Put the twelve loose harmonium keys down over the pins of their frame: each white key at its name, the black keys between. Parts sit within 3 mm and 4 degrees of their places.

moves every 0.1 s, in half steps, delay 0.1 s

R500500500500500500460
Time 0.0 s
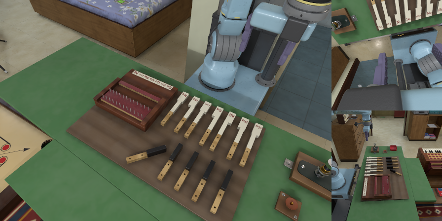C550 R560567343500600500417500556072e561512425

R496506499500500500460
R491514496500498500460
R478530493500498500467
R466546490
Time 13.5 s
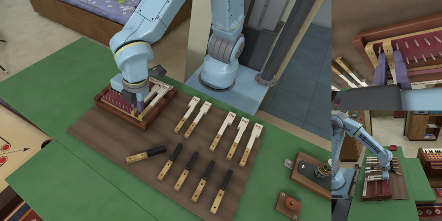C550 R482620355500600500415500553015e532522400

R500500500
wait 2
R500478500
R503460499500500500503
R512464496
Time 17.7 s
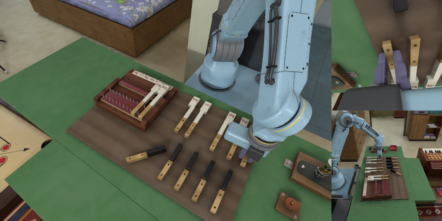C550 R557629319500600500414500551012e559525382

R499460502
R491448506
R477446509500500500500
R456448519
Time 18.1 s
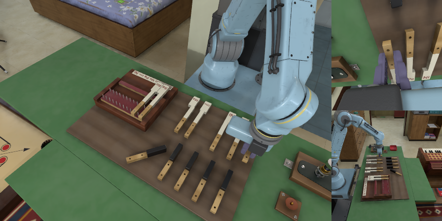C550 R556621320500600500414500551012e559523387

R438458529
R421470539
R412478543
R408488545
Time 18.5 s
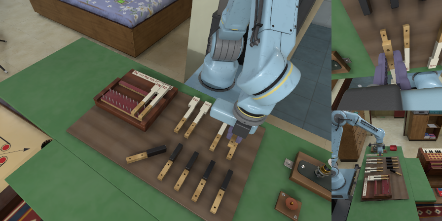C550 R544612326500600500414500551012e555519395

R408496545
R409500543
R406500544
R406498544
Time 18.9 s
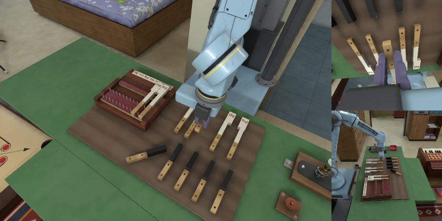C550 R524610336500600500414500551012e550517401

R409498543
R408500545
R409502543
R410502541
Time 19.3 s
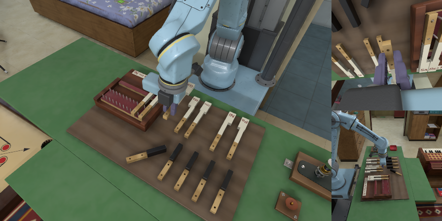C550 R503610346501600500414500551012e544518403

R415506542
R423510538
R436510532
R451510523
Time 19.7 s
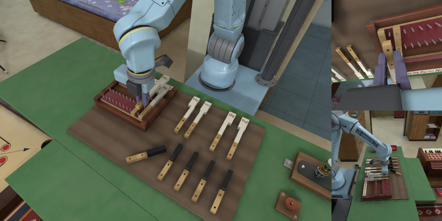C550 R484611355501600500414500551012e536519403

R467506514
R483504508
R492502504
hold
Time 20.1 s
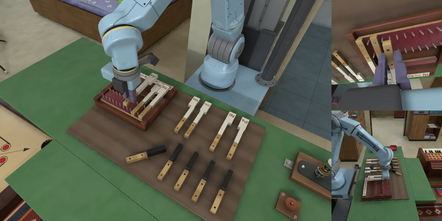C550 R476613358501600500414500551012e532521402

hold
R500500500
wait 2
R500506500
R500510500
R498512499
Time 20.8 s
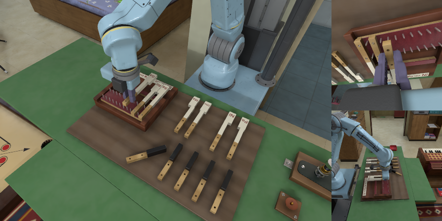C550 R476614359500600500414500551012e532521402

R500510500499500502500
R500512500
R500512500
R500514500
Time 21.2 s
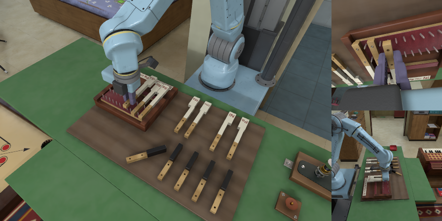C550 R476616359500600500414500552012e531521401

R500514500
R500512500
R501510498500502500500
R503506499
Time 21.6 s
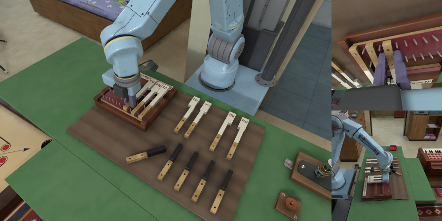C550 R476619359500600500414500552012e530522400

R500502500
hold
R500500500
R500500500500500500510
hold
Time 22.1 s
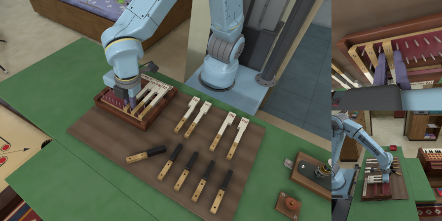C550 R476620359500600500415500552012e530522400

R503500499500500500504
hold
hold
hold
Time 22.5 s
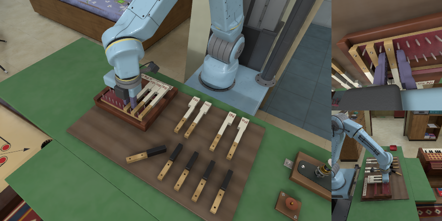C550 R477620358500600500415500552017e530522400

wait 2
R500480500
R501460498500500500507
R511464498
R520480494
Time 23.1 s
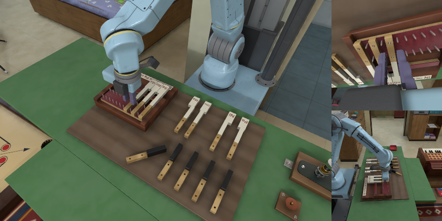C550 R477615358500600500415500552019e532521402

R541490489
R563496481
R579502478
R588508476
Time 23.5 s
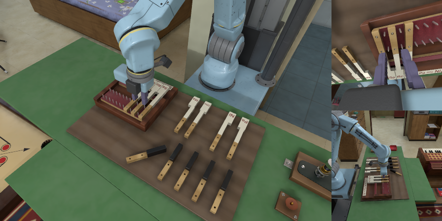C550 R488613355500600500415500552024e537519404

R589516475
R586524475
R578528477
R564528482
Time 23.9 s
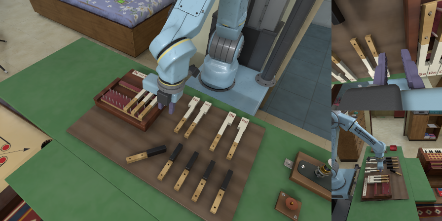C550 R507617350499600500415500552024e544517404

R549524487
R534518492501498498500
R518510495
R507504497
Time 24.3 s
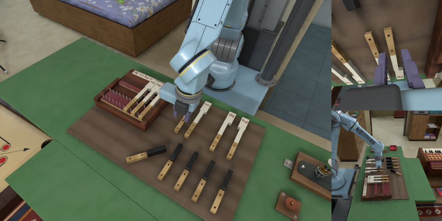C550 R516622347500600500414500552024e547517402

hold
hold
R496512495
R493522493
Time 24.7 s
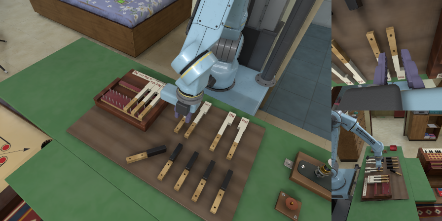C550 R517622347500600500414500552024e547518402

R493524493
R492520497
R494514498
R496508499
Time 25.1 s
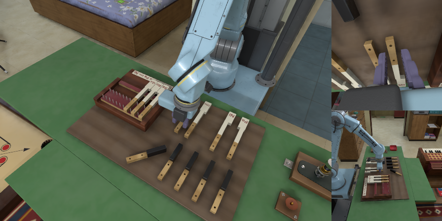C550 R515627345500600500414500552024e545519398

hold
hold
R500500500499500502476
hold
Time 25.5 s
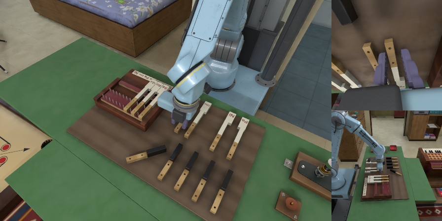C550 R515628345500600500414500552024e544520397

hold
hold
hold
hold
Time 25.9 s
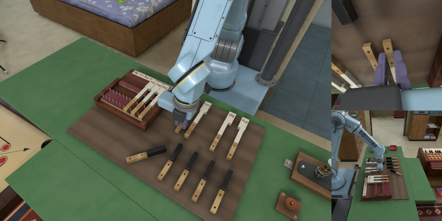C550 R515628345499600500414500552012e544520397

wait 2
R500480500
R499460502
R491448506
R477444509501500498500
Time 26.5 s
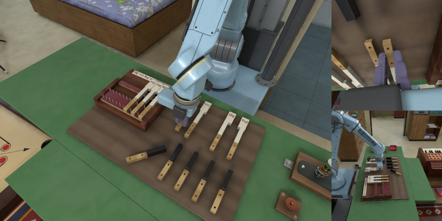C550 R515623346499600500414500552012e545518400

R456450516
R436460520501500498500
R420470526
R410480532
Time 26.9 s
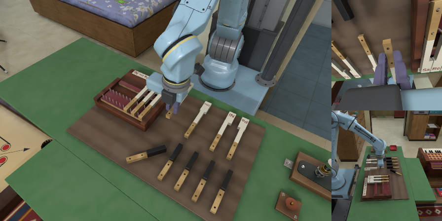C550 R505612349500600500414500552012e545517405

R406490534
R411498530503500499500
R420506526
R434512524
